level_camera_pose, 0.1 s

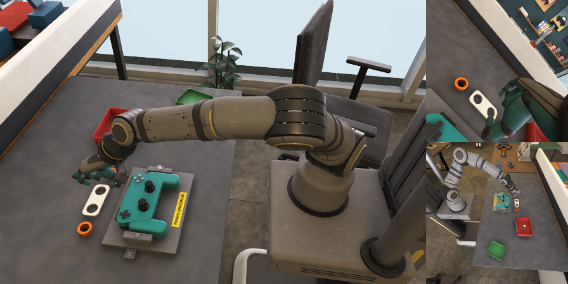R -257 607 469, 1 100 1, -99 0 12, 30, tips 12 10 91, 13 69 92, 6 37 62. Base. Camera 1560, 1 70 72, 100 -1 0
R436652367501600501401500512030t500500500i500500500m500500500 B500500500

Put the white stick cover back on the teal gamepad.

R428659370500600500401500514030
